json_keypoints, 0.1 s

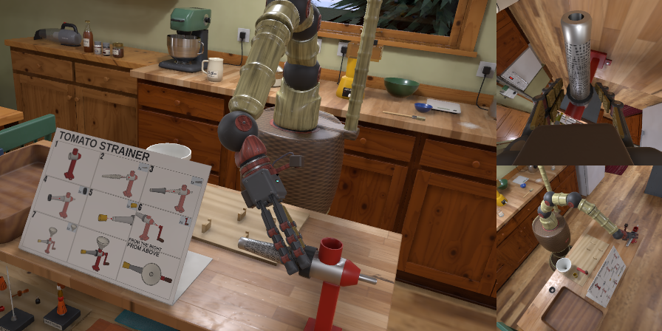R 826 242 164, 31 66 -69, -92 1 -40, 70. Base. Camera 1537 370 641, -87 -31 -39, -37 93 9
{"arm": {"points": [788.7, 162.9, 246.3, 867.0, 241.1, 181.6, 784.3, 242.1, 145.6]}, "base": [0.0, 0.0, 0.000]}

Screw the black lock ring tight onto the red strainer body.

{"arm": {"points": [766.4, 163.4, 233.8, 859.6, 240.8, 192.0, 789.5, 241.9, 135.2]}, "base": [-0.1, -0.1, 0.000]}
